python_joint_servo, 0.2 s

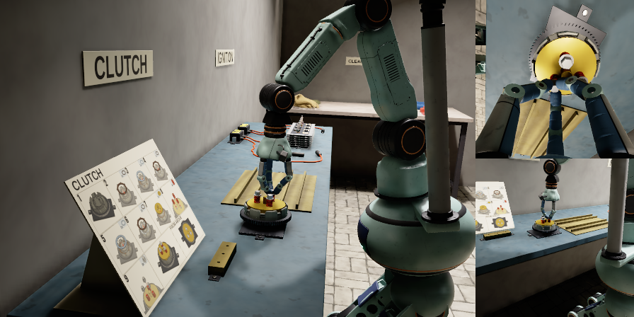R joints -27 7 123 -7 42 43, 326 166 94, 0 -1 -100, 98 -20 0, 8, tips 0 -12 146, 11 4 146, -9 7 146. Torso joints 249. Base. Camera 260 1390 476, 13 -96 -24, -99 -14 3
arm.servo_j([-0.467, 0.125, 2.142, -0.117, 0.737, 0.752])
arm.gripper.move(0.008)
arm.move_thumb(0.000, -0.012, 0.146)
arm.move_index(0.011, 0.004, 0.146)
arm.move_middle(-0.009, 0.007, 0.146)
torso.move(0.249)
base.move(0.000, 0.000, 0.000)

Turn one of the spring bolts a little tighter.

arm.servo_j([-0.465, 0.134, 2.132, -0.113, 0.748, 0.938])
arm.gripper.move(0.037)
arm.move_thumb(0.000, 0.019, 0.124)
arm.move_index(-0.028, -0.013, 0.110)
arm.move_middle(0.024, -0.017, 0.111)
